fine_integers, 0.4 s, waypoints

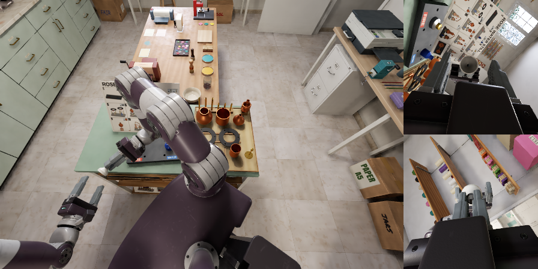R 417 -35 234, 22 97 -12, -46 -1 -89, 11. L 410 53 235, 55 -79 -28, 46 0 89, 64. Base. Head -55 60. Camera -19 -55 880, 28 -41 -86, -82 -57 0
41698,-3490,23388,-15963,5747,1773,1111,40987,5267,23543,16311,8888,1482,6400,0,0,0,-9679,10438

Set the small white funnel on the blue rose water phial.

41716,-3545,23363,-15965,5758,1768,0,41248,593,23553,16273,8779,1418,6400,4,-11,-4,-9677,10437
